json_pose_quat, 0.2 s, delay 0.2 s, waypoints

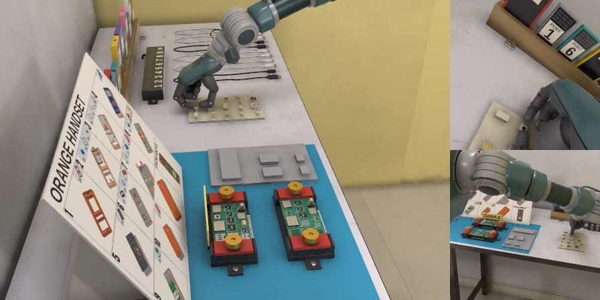R 610 -395 11, 2 1 -100, 100 -8 1, 4, tips 18 33 107, 18 61 108, 7 43 74, -10 41 66, -22 39 59. Base. Camera 631 740 616, -7 -84 -54, -100 9 -2
{"arm": {"position": [0.610, -0.395, 0.011], "rotation": [0.002, 0.735, 0.678, 0.008], "gripper": 0.004, "thumb": [0.018, 0.033, 0.107], "index": [0.018, 0.061, 0.108], "middle": [0.007, 0.043, 0.074], "ring": [-0.010, 0.041, 0.066], "little": [-0.022, 0.039, 0.059]}, "base": [0.000, 0.000, 0.000]}

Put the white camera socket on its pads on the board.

{"arm": {"position": [0.608, -0.395, 0.011], "gripper": 0.005, "thumb": [0.018, 0.032, 0.107], "index": [0.018, 0.060, 0.108]}, "base": [0.000, 0.000, 0.001]}
